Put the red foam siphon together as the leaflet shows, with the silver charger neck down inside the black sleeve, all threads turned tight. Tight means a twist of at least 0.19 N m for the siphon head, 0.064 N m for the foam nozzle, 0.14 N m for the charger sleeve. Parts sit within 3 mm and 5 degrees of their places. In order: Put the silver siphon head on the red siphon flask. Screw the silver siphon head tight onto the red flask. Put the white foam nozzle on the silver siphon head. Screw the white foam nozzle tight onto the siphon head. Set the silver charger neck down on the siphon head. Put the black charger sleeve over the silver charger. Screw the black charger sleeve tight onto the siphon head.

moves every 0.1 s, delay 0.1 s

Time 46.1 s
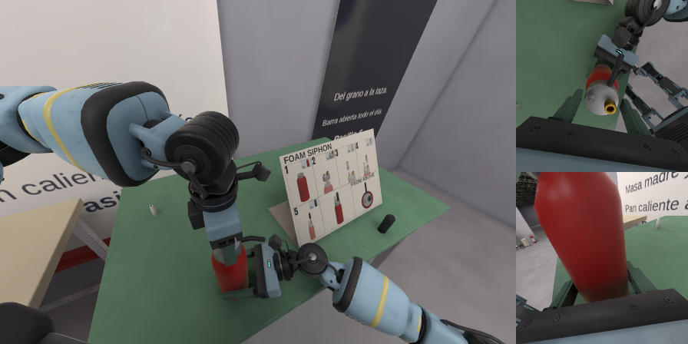C537 R479614300402519492492500600076e592601256 L483578299500600500536500407068e407517305 E512537

L500504500
L500501500
hold
hold
L500501500500510500493
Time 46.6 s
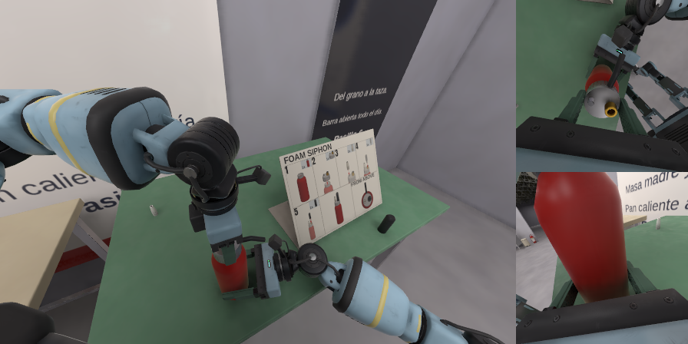C537 R479614300402519492492500600076e592601256 L483579299500600500535500406058e407518305 E512537

L500501500500523500504
L500501500500537500500
L500501500500548500500e499507502
L500501500500554500500
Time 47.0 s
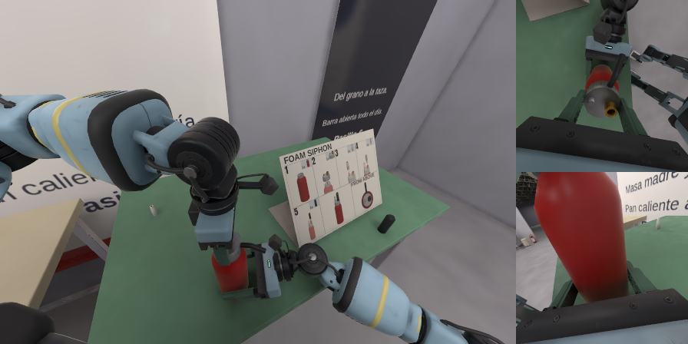C537 R479614300402519492492500600076e592601256 L483579299500600500495500400058e407520306 E512537

L500501500500555500500
L500501500500555499500e499509502
L500501500500555499500
L500501500501555500500
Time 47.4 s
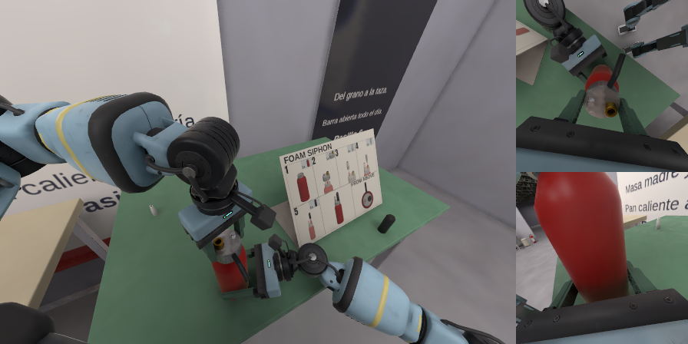C537 R479614300402519492492500600076e592601256 L483580299500600500424500435058e407523307 E512537

L500501500501555500500e500508502
L500501500500555499500
L500501500500554499500e499507501
L500501500500554500500
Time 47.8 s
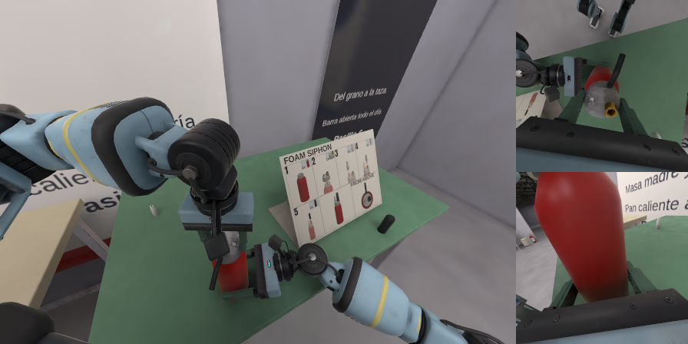C537 R479614300402519492492500600076e592601256 L483580299500600500401500512058e407527308 E512537

L500501500500555500500
L500501500500555499500e499508501
L500501499500554499500
L500501499500546500500
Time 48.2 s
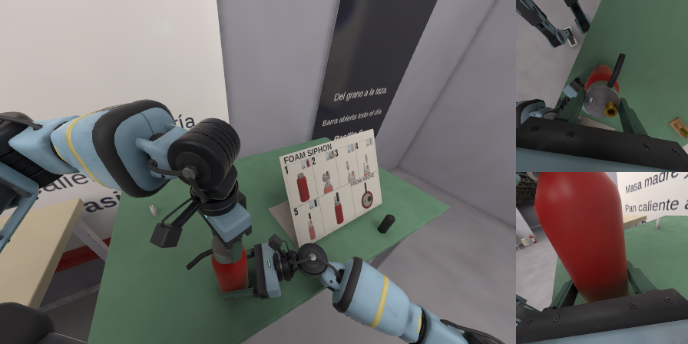C537 R479614300402519492492500600076e592601256 L483580299500600500441500581058e407530309 E512537

L500501500500536500500e500505501
L500501500500521499500
hold
L500501500500501500500
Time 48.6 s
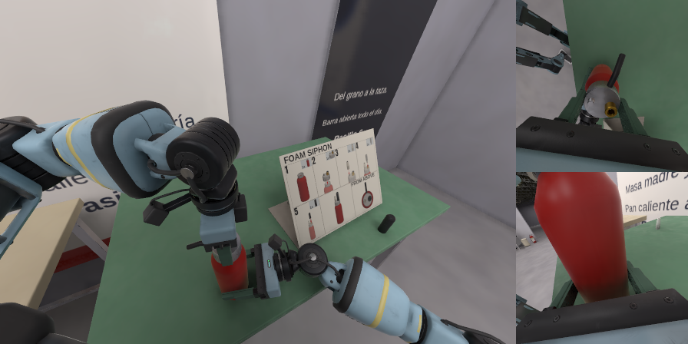C537 R479613300402519492492500600076e593601256 L483580299500600500482500598058e407532309 E512537

hold
L500501500500500500510
hold
L500499500
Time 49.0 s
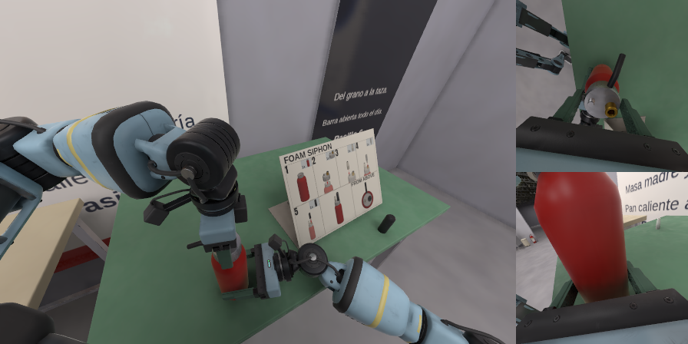C537 R479613300402519492492500600076e592601256 L483580299500600500482500598068e407532309 E512537

L500494500
L500487500500499500500
L500487500500493500500
L500491500500485500500
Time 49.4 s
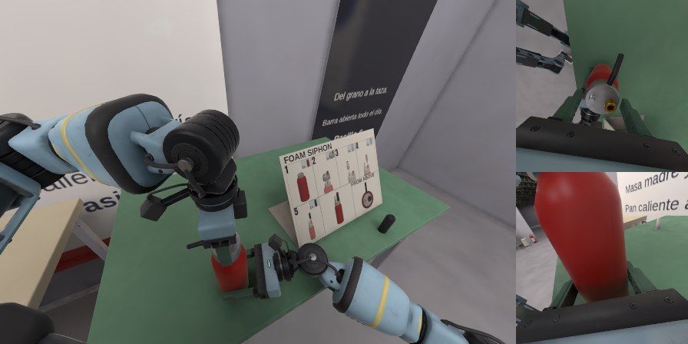C537 R479613300402519492492500600076e592601256 L483576299500600500481500598068e407531309 E512537

L500495500500470500500e499490498
L500498500500455500500e498488497
L499500500499447500500
L500500500499445500500
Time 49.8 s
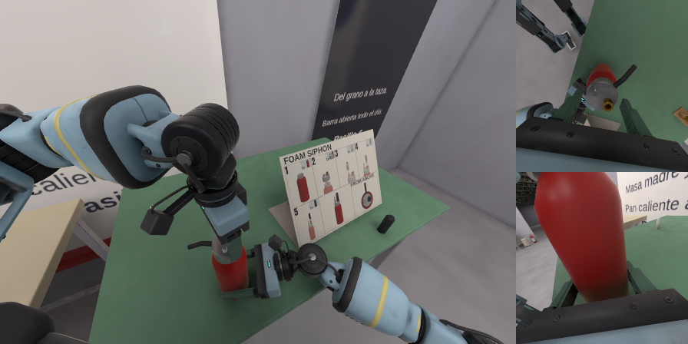C537 R479614300402519492491500600076e592601256 L483575299500600500434500575068e407528308 E512537

L500500500500445500500e500489497
L500500500500445500500
L500499500500445500500
L500499500500445499500e497492497
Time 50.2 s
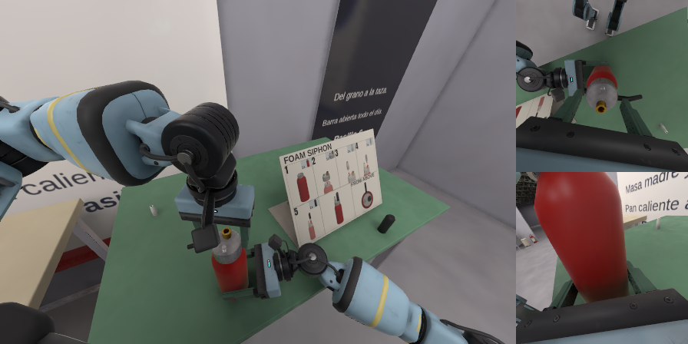C537 R479614300402519492491500600076e592601256 L483575299500600500400500502068e407523307 E512537

L500500500500445499500
L499500500500445500500e500488496
L500500500499446500500
L500500500499446500500
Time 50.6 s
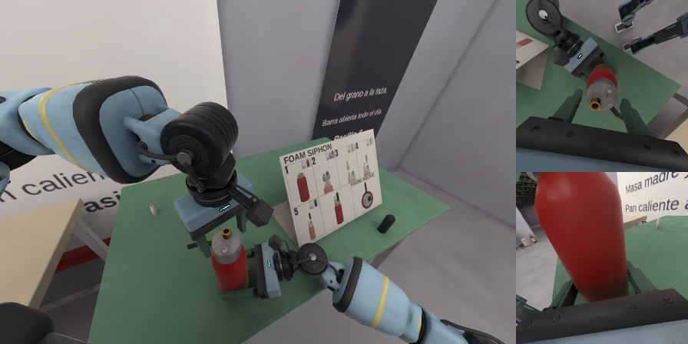C537 R479614300402519492491500600076e592601256 L483575299500600500431500428068e407519306 E512537

L500501500500445500500e500491497
L500500500500445500500
L500500499500445500500e500487495
L500500500500445500500
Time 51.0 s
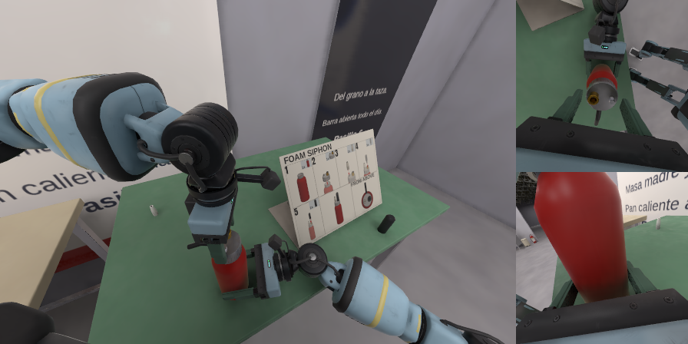C537 R479614300402519492491500600076e592601256 L483575299500600500516500401068e407514304 E512537

L500499500500446500500
L500499500500446500500e501487495
L500500500500445500500
L500500500500445500500
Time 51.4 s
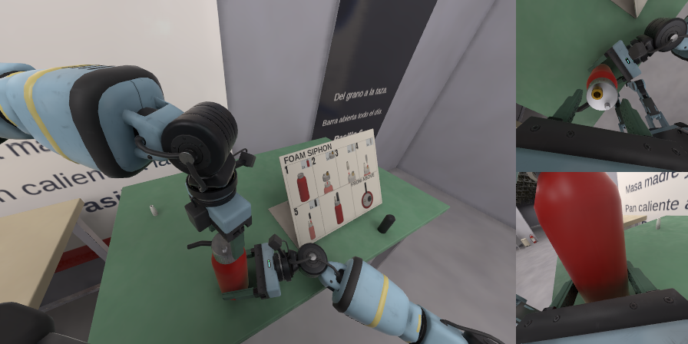C537 R479614300402519492491500600076e592601256 L483575299500600500577500436068e407510302 E512537

L500501500500445500500e501487494
L500500500500445500500
L500499500500445500500
L500500500500445500500e502486493
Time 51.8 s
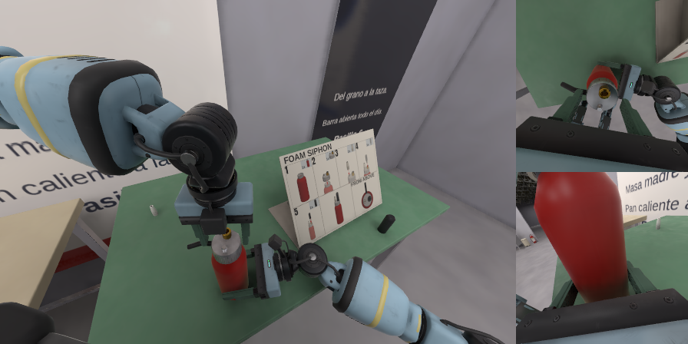C537 R479614300402519492491500600076e592601256 L483575299500600500599500514068e408505300 E512537

L500500500500446500500
L500500500500447499500
L500502500500459499500
L500504500500476500500e501503502
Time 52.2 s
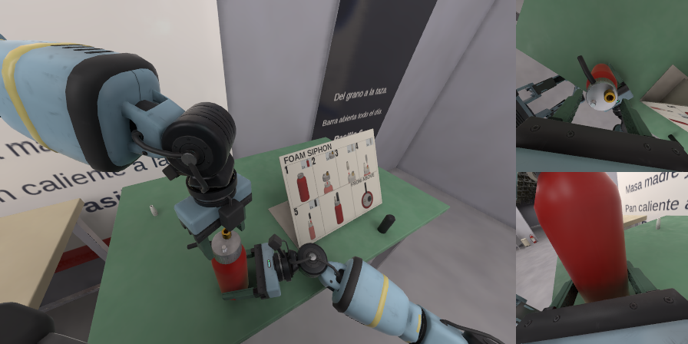C537 R479614300402519492491500600076e592601256 L483575299501600500560499580068e409499297 E512537

L500508500500489500500e500509506
L500512500
L500511500
L500507500500500500485
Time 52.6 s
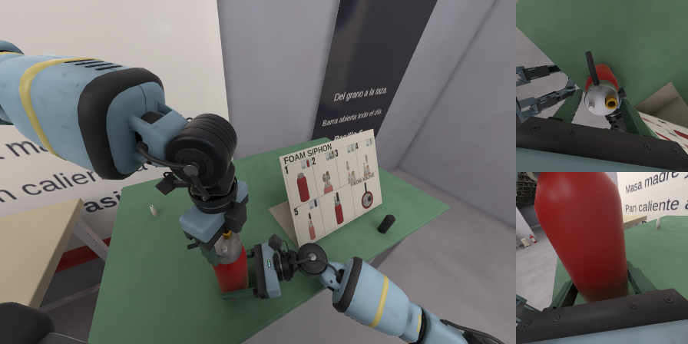C537 R479614300402519492491500600076e592601256 L483579299501600500547499588068e409501298 E512537

hold
hold
hold
L500500500500501500500
L500500500500510500493
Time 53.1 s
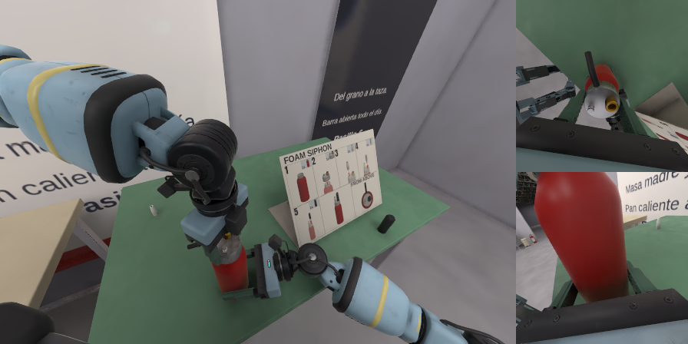C537 R479614300402519492491500600076e592601256 L483580299501600500547499588059e410502299 E512537

L500500500500523500504
L500500500500537500500
L500501500500547501500e498510505
L500501500500552501500
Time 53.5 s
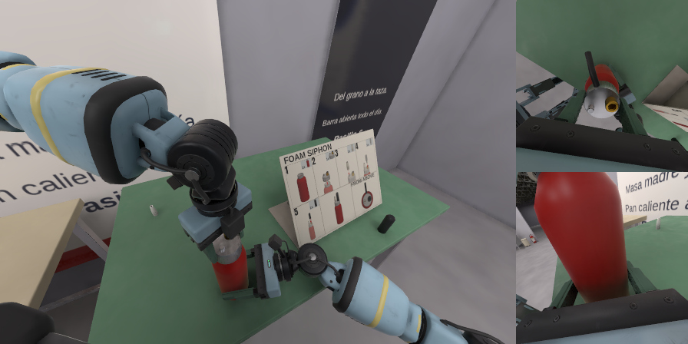C537 R479614300402519492492500600076e592601256 L483580299501600500573499569058e409505300 E512537

L500501500500553500500
L500501500500553500500e498509504
L500501500500554500500
L500501500500554500500
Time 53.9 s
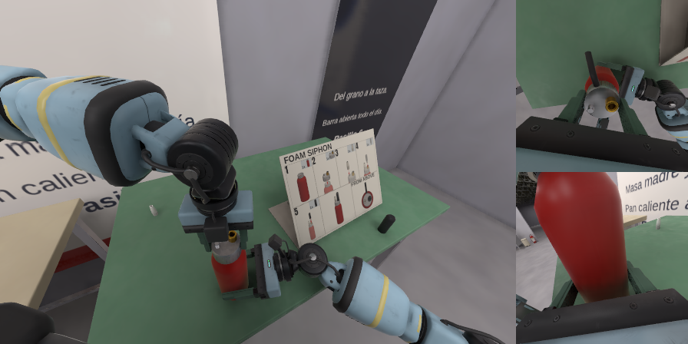C537 R479614300402519492492500600076e592601256 L483580299501600500600499497059e408509302 E512537

L500501500501554500500
L500501500501554500500e499508503
L500501500501553500500
L500501500500553501500
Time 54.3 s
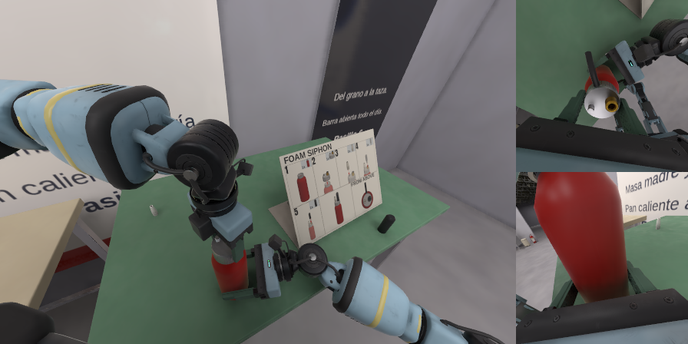C537 R479614300402519492492500600076e592601256 L483580299501600500567499425059e407514304 E512537

L500501500501554501500
L500501500501554500500e500509503
L500501500501553500500
L500501500501548500500e500507502
